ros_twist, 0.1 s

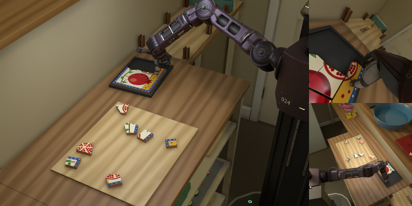R 75 -674 35, 1 0 -100, -93 -37 -1, 38, tips 13 5 105, 13 73 106, 5 37 53, -9 35 47, -18 35 43. Base. Camera 1323 499 1138, -57 -55 -60, -70 72 1

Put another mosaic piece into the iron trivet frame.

twist: {linear: {x: 0.001, y: 0.000, z: 0.042}, angular: {x: 0.00, y: 0.00, z: 0.00}}
gripper: {position: 0.038}
thumb: {thumb_x: 0.000, thumb_y: 0.000, thumb_z: 0.000}
index: {index_x: 0.000, index_y: 0.000, index_z: 0.000}
middle: {middle_x: 0.000, middle_y: -0.011, middle_z: 0.040}
ring: {ring_x: -0.003, ring_y: -0.017, ring_z: 0.016}
little: {little_x: -0.003, little_y: 0.000, little_z: 0.022}
cmd_vel: {linear: {x: 0.000, y: 0.000}, angular: {z: 0.00}}
